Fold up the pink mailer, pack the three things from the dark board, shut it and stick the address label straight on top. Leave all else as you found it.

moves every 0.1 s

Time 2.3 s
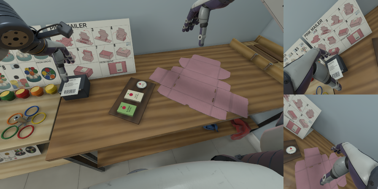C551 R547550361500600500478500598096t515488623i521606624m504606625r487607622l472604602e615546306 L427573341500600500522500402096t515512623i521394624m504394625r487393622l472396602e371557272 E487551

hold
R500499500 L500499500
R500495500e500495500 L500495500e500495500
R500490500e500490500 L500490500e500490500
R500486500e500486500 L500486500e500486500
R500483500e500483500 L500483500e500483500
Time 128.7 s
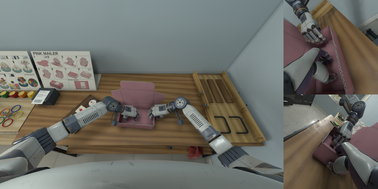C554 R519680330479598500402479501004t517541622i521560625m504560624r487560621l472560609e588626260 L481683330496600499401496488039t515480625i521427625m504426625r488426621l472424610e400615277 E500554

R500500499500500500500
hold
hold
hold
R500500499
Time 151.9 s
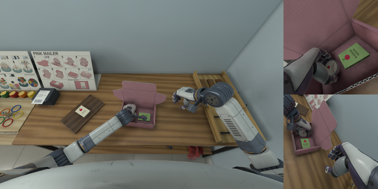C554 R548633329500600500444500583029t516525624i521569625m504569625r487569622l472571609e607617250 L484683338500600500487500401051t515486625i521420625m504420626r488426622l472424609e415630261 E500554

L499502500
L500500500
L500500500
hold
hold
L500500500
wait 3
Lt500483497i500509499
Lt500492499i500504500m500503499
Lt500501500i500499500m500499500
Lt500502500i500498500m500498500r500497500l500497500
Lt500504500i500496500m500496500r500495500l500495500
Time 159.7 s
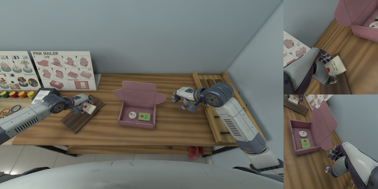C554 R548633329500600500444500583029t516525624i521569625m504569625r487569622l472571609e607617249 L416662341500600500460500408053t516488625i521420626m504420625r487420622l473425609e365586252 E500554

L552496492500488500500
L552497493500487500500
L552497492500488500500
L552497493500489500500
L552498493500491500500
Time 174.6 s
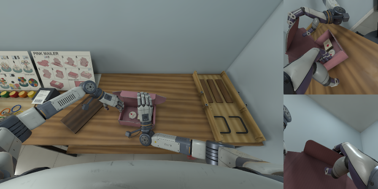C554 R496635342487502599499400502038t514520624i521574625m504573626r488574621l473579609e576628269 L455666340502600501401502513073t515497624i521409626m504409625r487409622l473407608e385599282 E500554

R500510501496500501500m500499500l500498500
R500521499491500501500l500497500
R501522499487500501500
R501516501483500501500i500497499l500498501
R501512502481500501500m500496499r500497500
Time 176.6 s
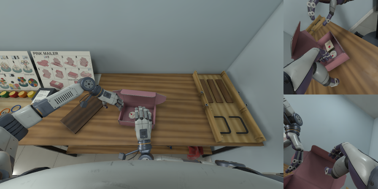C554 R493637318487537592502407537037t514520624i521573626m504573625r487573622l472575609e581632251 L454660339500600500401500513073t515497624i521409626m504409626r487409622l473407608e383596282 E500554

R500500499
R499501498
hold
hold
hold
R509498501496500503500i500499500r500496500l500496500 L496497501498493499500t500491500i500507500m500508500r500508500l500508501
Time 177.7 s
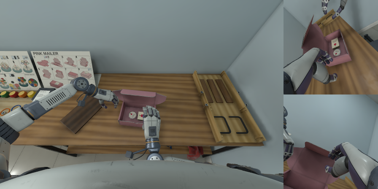C554 R503635318484550585511415551028t515526624i521569625m504570625r487569622l472571609e590628247 L450656340505600492401504485038t515480624i521427626m504427626r487427622l473425609e378594277 E500554

R521495501492502505500t500499500i501500500m500499500 L491492501495484498500t500498500i500505500m500504500r500503500
R521495500491502505500i500501500e518490498 L490492501495484498500t500501500
R521495500491501506500 L491492502495484497500t501497499i500504499m500503499
R521495501491501506500 L491492502494483497500t500497500i500500499m500500499r500501500
R521496501491501505500 L492493502495483497500t500498500i500499500
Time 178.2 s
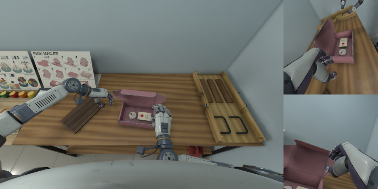C554 R515633318480561577521426564028t515526624i521569625m504569625r487569622l472571609e601623245 L445651340513598484411505455028t515476624i521433625m504432625r487430622l473428609e374591272 E500554

R522495501492501505500 L492493503495483497500m500499500
R521495501492501505500 L493492503495484497500
R521495502491502505500 L495492503496484497500
R519496503491502506500 L495493504496484497500e492490493
R518497504492501506500 L496493504496484496500
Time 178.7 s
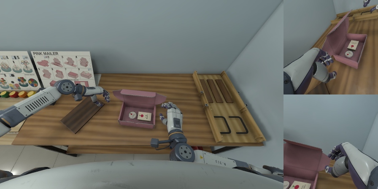C554 R526630318474570566530440575028t515525624i521569625m504569625r487569622l472571609e611615244 L443647342524595482429504429029t515475624i521431626m504431625r487431622l473428609e370587268 E500554

R516498506492501506500 L496492505496484495500
R515498508492502506500 L497493505497483495500
R513498510492502506500e512486509 L498493505497483495500
R511499511492502506500 L500493505497484495500
R510501513492502507500 L501492507497484495500
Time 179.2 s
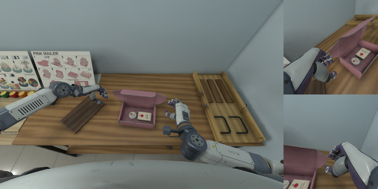C554 R533630322468576556538456581028t515525624i521569625m504569625r487569622l472571609e618607247 L442643345538591485454505411029t515475624i521431626m504431625r487431622l473428609e367584264 E500554

R509501515492502507500 L501493507498483495500
R507502515493502507500 L502493507498483494500
R506502516493502507500 L503493507498484494500
R505502517493503507500 L504494508499484494500
R505502518493503507500 L505494508499483494500
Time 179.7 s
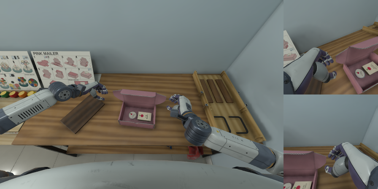C554 R537631330459578547546473585028t515525624i521569625m504569625r487569622l472571609e620604251 L444639349550586496484505401029t515475624i521431626m504431625r487431622l473428609e366584262 E500554

R505503517493502507500 L506494508499483494500
R506502517493502507500 L506493508499484494500
R506502517493503507500 L506493508499484493500
R505503517493502507500e502493511 L505493508499483493500
R505503517493502507500 L505494508499483494500
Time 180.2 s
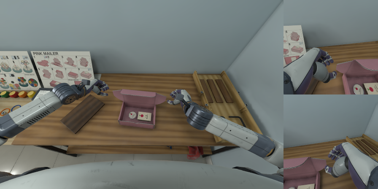C554 R539632339450578539552491585028t515525624i521569625m504569625r487569622l472571609e621601256 L447635354559580511515502401029t515475624i521431626m504431625r487431622l473428609e369592260 E500554

R505502516493502507500 L505494508499485494500
R503501510 L503496505499490496500
R502500504499501501500 L501499501
hold
R500500499500500500500
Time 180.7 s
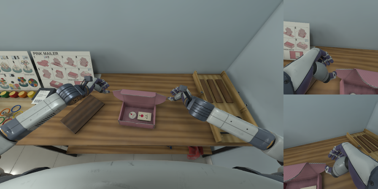C554 R540633343446576535554500584028t515525624i521569625m504569625r487569622l472571609e621600258 L448633356561577519530500405029t515475624i521431626m504431625r487431622l473428609e373597259 E500554

hold
R499502500 L501501501
R495507503 L506507502e503504503
R491513506 L511513503
R488516508 L512516504
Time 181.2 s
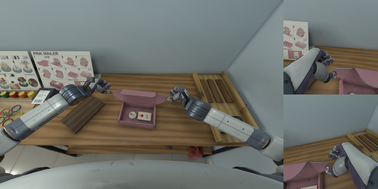C554 R538636345446576535554500584028t515525624i521569625m504569625r487569622l472571609e619603259 L451636357561577519530500405029t515475624i521431626m504431625r487431622l473428609e374599261 E500554

R488517508 L512517504
R488517507 L513517504
R489515506 L512515504
R493509504 L508509502
hold
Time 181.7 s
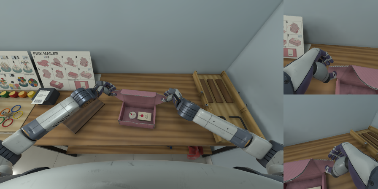C554 R533644348446576535554500584028t515525624i521569625m504569625r487569622l472571609e613609261 L457644359561577519530500405029t515475624i521431626m504431625r487431622l473428609e380606262 E500554

hold
hold
hold
Rt500503500i500496500m500495500r500495500l500495500 Lt500496500i500506500m500504500r500505500l500505500
hold
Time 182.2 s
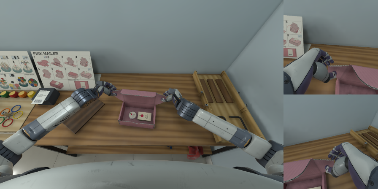C554 R533644348446576535554500584025t515527624i521567625m504566625r487567622l472569609e613609261 L457644359561577519530500405025t515473624i521434626m504433625r487433622l473431609e381606262 E500554

Rt500503500i500496500m500495500r500495500l500495500 Lt500496500i500506500m500504500r500506500l500505500
Rt500503500i500496500m500495500r500495500l500495500 Lt500496500i500506500m500504500r500506500l500505500
Ri500496500m500495500r500495500l500495500 Lt500496500i500506500m500504500r500506500l500505500
Rt500503500i500496500m500495500r500495500l500495500 Lt500496500i500506499m500504500r500506500l500505500
Rt499503500i500496500m500495500r500495500l500495500 Lt500496500i500506499m500504500r500506500l500505500
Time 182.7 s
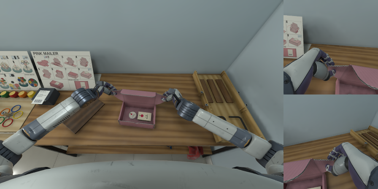C554 R533644348446576535554500584014t516531624i521561625m504558625r487559622l472561609e613609261 L457644359561577519530500405011t515467624i521443625m504439625r487443622l473439609e381606262 E500554

Rt499503500i500496500m500495500r500495500l500495500 Lt500496500i500505500m500504500r500506500l500505500
Rt500503500i500496500m500495500r500495500l500495500 Lt500496500i500504500m500505500r500506500l500505500
Rt500504500i500496500m500500499r500495500l500495500 Lt500495500i500504500m500505500l500505500
Rt500504500i500495500r500496500 Lt500499500i500501500m501500500l500505500
Rt500499500i500495500m500501500 Lt501492497i500503499m501501499
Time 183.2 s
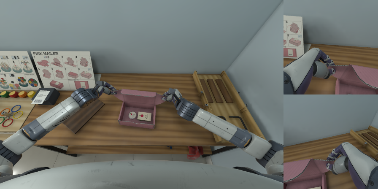C554 R533643348446576535554500584005t515535624i521554625m504556625r487553622l472554609e613609261 L457644359561577519530500405004t515464625i521449625m504443626r487449622l473447609e381606262 E500554

Rt500501500l500498500 Lt501484494i499507497m500504498
Rt501508498i500498499m500498500r501497499 Lt502480492i499510496m500506497
Rt502517495i500495497m500496498r501497499
Rt502521492i499492496m500495497r501496498 Li499511495m501508497r500502500l500502500
Rr501495498
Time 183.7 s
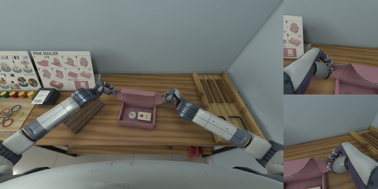C554 R533644348446577535554500584000t515538624i520551624m504555625r488552622l472552609e613609261 L457644359561577519530500405000t515461623i521449625m504444625r487451622l473449609e381606262 E500554

Rt502519493i499492497m501494498l500499500 Lt502482493
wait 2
Ri500491496m500494497r501494497
hold
R500500500500501501500 L500500499501499500500
R500500498502506503500 L500500497502494497500
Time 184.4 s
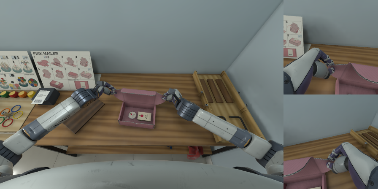C554 R533644348446576535554500584000t515538624i521550624m504555625r488552622l472551609e613609261 L457644359561576520530500405000t515461623i521449625m505444625r487451622l473449609e381607262 E500554

R499501495504511506500e492512489 L500501494503489493500
R498501492505513507500 L500501491504486491500
R497501492506514507500 L500501490504486491500
R496502492507514507500 L502502490504486492500
R495502491507514507500 L503502489505486492500t504482493m500508496e525524470
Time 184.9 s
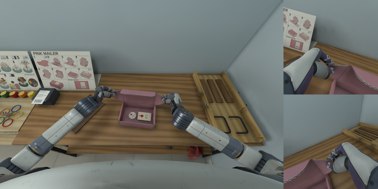C554 R532644345448566555572499570000t515538624i521550624m504555625r488553622l472551609e606618253 L457644356564566539552501414000t514460623i521449625m505443626r487453621l473449609e388617249 E500554

R494502489507515507500t503520492i500493497m500495498r501494497 L504502488506486492500e529524468
R492502489507515507500 L506502488506486492500
R489503489507514507500 L508503486506486492500
R486504487508514507500t503520492i499492497m500494498r501495498l500499500e469518484 L511504483506486493500
R483504485508514506500 L514504481506486494500t505484494i499513495m500510496r500498501
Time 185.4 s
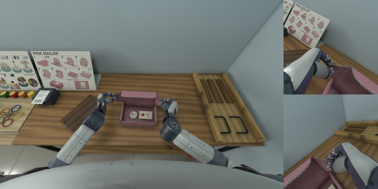C554 R529645340459553575588499548000t516539624i522551625m504553625r488551621l472551609e592628243 L458644349559553561572501430000t514459623i521448625m504443625r488453621l473449609e407629231 E500554

R479504483507514504500t502520492i498489495r500498499 L517506478506486494500e560514460
R472507482506514504500 L523509476506486495500e556508464
R468509484506511503500i498486494m501497499r499502501l500499500 L527510477505488496500e544502473
R476506490504506502500i499487495m501498499r500501501 L521507486503493497500t504485494i496515493m500509496r499494502e525500485
R487504496501501501500 Lt503486494i495515493r498490504e510500495
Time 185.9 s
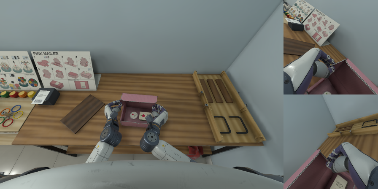C554 R518647333476542587596500527000t518539624i520556626m504553625r488550621l472550609e572635238 L467647339546543578586500449000t518458623i525445627m504445625r489459618l473450609e430633215 E500554

Rt498518492
L504501501t500484494i496517493m501503498r498490505
Li499521491
Li499519492r498489505
R495505498 L503504498i499518493m500505498e495500500
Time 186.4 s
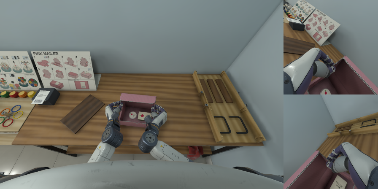C554 R518647332476542588596500526000t517540624i521555626m505554625r488550621l472549609e572635238 L467648339546543578586500449000t518459624i519444626m505446624r489457619l473450609e431633215 E500554

R495510494499499500500 L503508494501500500500t499485494i501520492e489499499
R495513490499500500500 L502512491500499500500e486498499
R495515490499501500500 L502513490500499500500i500518493r498493504e486497500
R495517491t498517493i499485494r500499500 L502514491t498485493i499517493m500503498r500501500e489497498
R496519491 L501516491e494497495
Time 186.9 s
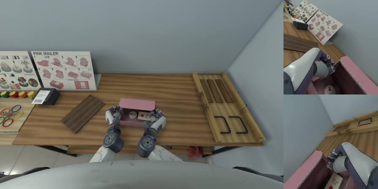C554 R517652328479541589597500524000t516540624i521555626m505553625r488550621l472549609e571635235 L467653334543542580588501452000t519460624i522446626m504448624r487448623l473450609e426632214 E500554

R498521491 L501518491e497498494
R498521492 L501519492m500501500e498498494
R498516496 L501514495e498498496
R498509499 L502508498e499499499
hold
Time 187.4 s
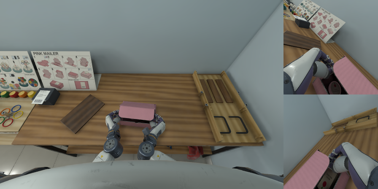C554 R517659324478541589597500524000t515539624i520555626m505553625r488549621l473549609e571635232 L466659331544542580587501452000t516461624i521446626m504447624r487452621l473450609e425630211 E500554

hold
Rt500516494m500497499r500499500
Rt500507498i500494498m500499500
Rt500499500i500501500m500501500r500501500l500501500
Rt500498500i500503500m500503500r500504500l500502500
Rt500496500i500504500m500505500r500506500l499504500
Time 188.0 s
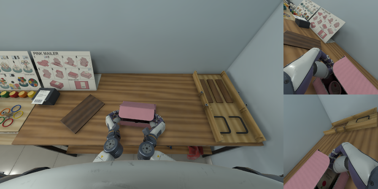C554 R517659324478542588597500524003t515537624i520557626m505554625r488550621l474550609e571635232 L466659331544542580587501451000t516461624i521446626m504447624r487452621l473450609e425630211 E500554

Rt500487500i500512500m500511500r500518501l498522501 Lt499483493i499517492m500500499
Rt500476500i500524498m500523500r500522501l500535499
Rt500468500i499534497m500528501r500533501l501543496 Lt498483493i497515493
Ri500529498m500523501r500525500l500524497 Lt496482493i494514494m500502500
Ri500512500m500516500r500516499l500507499
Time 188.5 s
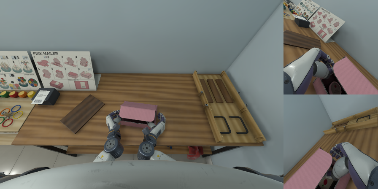C554 R516660324477542588597500525069t515505625i520593624m505585626r488586622l474595607e571635232 L466659331544542579587500451000t516462624i521447625m504448623r487452621l473450609e425630211 E500554

Ri501500501r500507499l499500500 Li499517493
Rl499500500
hold
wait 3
Li503517492
R503495490
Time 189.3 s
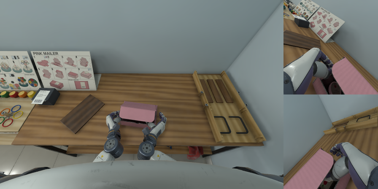C554 R516660324477542588597500525077t515501624i521593625m505593626r488593621l473592608e571635232 L466659331544542579587500451000t515462624i517449625m504449623r487452621l473450609e425630211 E500554

R507487475
R509483474498496498500
R509483483495491496500 Li501515493
R508485495493488494500
R507486501492487493500e528491508
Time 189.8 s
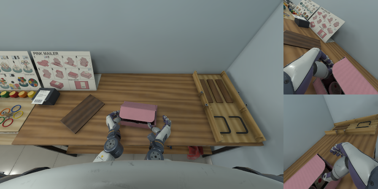C554 R520652314470550582593497536077t515501624i521593625m505593626r488593621l473592608e582632226 L466660331544542579587500451000t515462624i519448625m504449623r487452621l473450609e425630211 E500554

R507486503492487493500
R507486503492486494500
R506487503492486494500 L500501500
R506486503492486493500
R506486504491486493500
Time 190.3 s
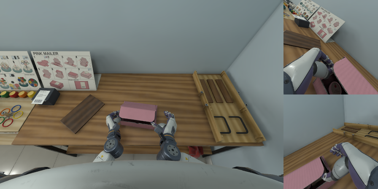C554 R523645315459565564580494559077t515501624i521593625m505593626r488593621l473592608e595626232 L466660331544542579587500451000t515462624i519448625m504449623r487452621l473450609e425630211 E500554

R506486504491486493500
R504487504492486493500e520487521
R503488504492487493500e518488524 Lt498482493m500501499
R502489505491487493500
R501489505491486493500
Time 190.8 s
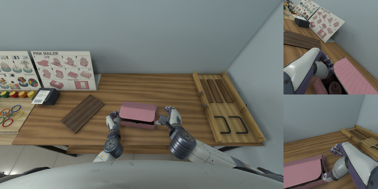C554 R525639316455579541562496578077t515501624i521593625m505593626r488593621l473592608e605620243 L466660331544542579587500451000t515462624i519449625m504449623r487452621l473450609e425630211 E500554

R497489506491486493500
R495491507491487493500
R489493508491487493500
R483496510491487492500
R475499513490488492500
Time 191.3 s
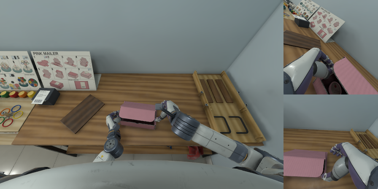C554 R521635319459590515541503591077t515501624i521593625m505593626r488593621l473592608e604618259 L466660331544542579587500451000t515462624i519448625m504449623r487452621l473450609e425630211 E500554

R468502515490488492500e466506544
R464504516490488491500e461503545
R463504517490489491500e458501542
R463504516490489491500e457498538
R464504516490489491500e458495535
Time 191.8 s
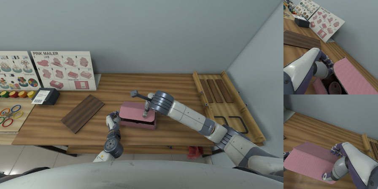C554 R503637327473596490522516596077t515501624i521593625m505593626r488593621l473592608e583619281 L466660331544542579587500451000t515462624i519449625m504449623r487452621l473450609e425630211 E500554

R469506512492491493500e465494526
R477509508495493495500
R486515502497496498500
R492520497 L500501500500500500500
R496517496500500500500
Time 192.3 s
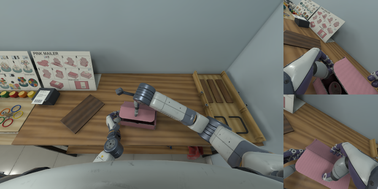C554 R492644329483596478513524596077t515501624i521593625m505593626r488593621l473592608e572619288 L466660331544542579587500451000t515462624i519449625m504449623r487452621l473450609e425630211 E500554

Lt497482493i501514494
R500502500
hold
hold
hold
Lt498488496i500509496
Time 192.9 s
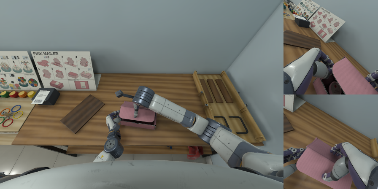C554 R492646329483596478513524596077t515501624i521593625m505593626r488593621l473592608e572619287 L466660331544542579587500451000t515463624i519448625m504449623r487452621l473450609e425630211 E500554

Rt500499500 Lt499497499i500502499m500501500
Lt500502500i500498500m500498500r500498500l500498500
Lt500503500i500497500m500496500r500496500l500496500
Lt500506500i500491500m500493501r500490500l499492500
Lt500512500i500485500m500488502r500483500l499487500
Lt500508500i501489500m500489502
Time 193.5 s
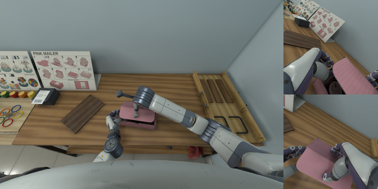C554 R492646329483596478513524596078t515500624i521593625m505593626r488593621l473592608e572619287 L466660331544542579587500451020t515472625i519436625m504438624r487438621l472438609e425630211 E500554

Rt500500501 Lt500504500l500492500
Rt500501501 Li501499500l500494500
Lt500499500m500499500
hold
hold
L499498497
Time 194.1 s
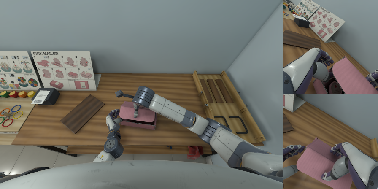C554 R492646329483596478513524596078t515501625i521593625m505593626r488593621l473592608e572619287 L466660331544542579587500451025t515473624i521433625m504434625r487433621l472431609e425630211 E500554

Rt501500499 L494494489
L489490480
L487488477
R500502501502500500500t500501500 L487488478
R500511505505500499500 L489490482e485488485
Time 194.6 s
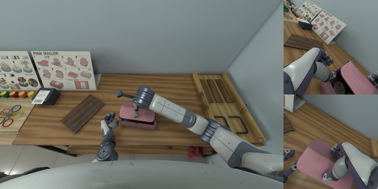C554 R492646329483596479513523597078t515500624i521593625m505593626r488593621l473593608e572619287 L461655321544542579587500451025t515473624i521433625m504434625r487433621l472431609e419625202 E500554

R501519509507500499500 L492492485
R502521513 L492492486
R502519513503500500500 L492492486
R501516506507501499500 L492493486
R500516498512501498500t500504500 L492493486
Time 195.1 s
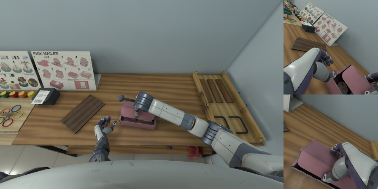C554 R492655334484598489513513598081t515497624i521593625m505593626r488593621l473593608e573621284 L457650313545542579587500451025t515473624i521433625m504434625r487433621l472431609e413619195 E500554

R499516493516500498500t500505501 L492492486
R499516490518500498500t500506501m499499500e507507486 L492492485
R499516489516500498500 L492493486
R499515489513500498500t500506501 L493494488
R499510493507500499500 L496496494
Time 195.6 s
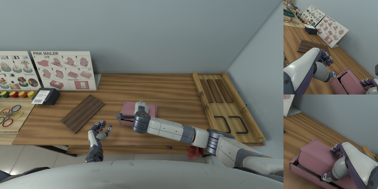C554 R492662331488598517513485598081t515500624i521594625m504597625r488594621l473593608e576624278 L452646306545542579587500451025t515473624i521433625m504434625r487433621l472431609e409612188 E500554

R500505496i500499500m499499500
Rt500506500i500496500m500497500l500498501
Rt500508501i500494501m500496500r500498500
R500502499497501501500t500505500i500496500m500497500r500498500l500499500
R500502497491501501500t500501500i500499500m500499500r500499500l500501499
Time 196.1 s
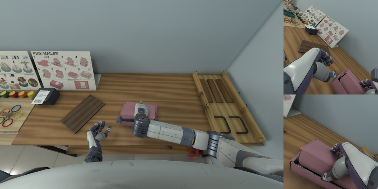C554 R492663330488598518513483598080t515501625i521594625m504599625r488595621l473591609e576625277 L452646305544542579587500451025t515473624i521433625m504434625r487433621l472431609e409611188 E500554

R500502495485500502500t500497500i500503500m500502500r500502500l500504499
R500505495482500502500
R500507496483500502500
R500509497488500502500
R500509499493500501500m499496501
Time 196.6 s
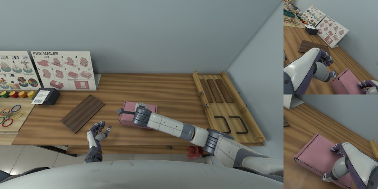C554 R492664328485599495513507599087t515498625i521597625m505604624r488597621l473594607e575624278 L452646305544542579587500451025t515473624i521433625m504434625r487433621l472431609e409611188 E500554

R500507498m499494502
R500505498497500500500m499494502
Rm499493502
Rm499492502
Rm499492502
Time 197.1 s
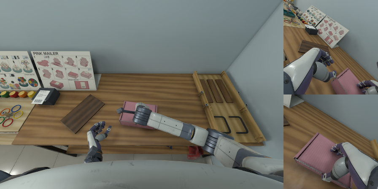C554 R492665328485599494513508599087t515498625i521597625m505604624r488597621l473594607e574624279 L452646305544542579587500451025t515473624i521433625m504434625r487433621l472431609e409611188 E500554

Rm499491502
R500500497t500508500i500490501m499487502r499490501l500488502e501498503 L499501501500500502500t500499500i500501500r500501500l500501500
R500484497t500512500i500486500m499485501r499487501l500483502e501495507 L495503505502501506500
R501469499t500511500i500488500m500488500r500488500l500485501e501493510 L491504509503502511500e492503509
R503466501498497500500t500510500i500489500m500488500r500489500l500488500 L490505511503503513500
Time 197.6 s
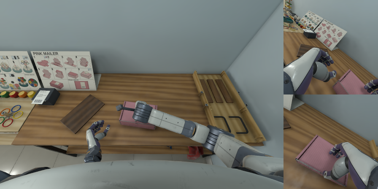C554 R492656328485599492513510599061t515510625i521583625m504588625r487584622l473577609e574622281 L449647308541545579585512449024t515472624i521434625m504434625r488434621l472431609e407612189 E500554

R508475502499494500500t500510500i500488500m500488500r500488500l500495500 L490505510504503513500
R515485503500490499500t500510500i500488500m500488500r500488500l500496500 L490505510504502513500
R521491505500486498500t500510500m500488500r500493500l500497500 L491505510504502513500
R524495506500483498500t500509500i500495500m500489500r500494500 L491505510504502513500
R524497506500483499500t500504500i500496500m500494500 L491505510503502512500
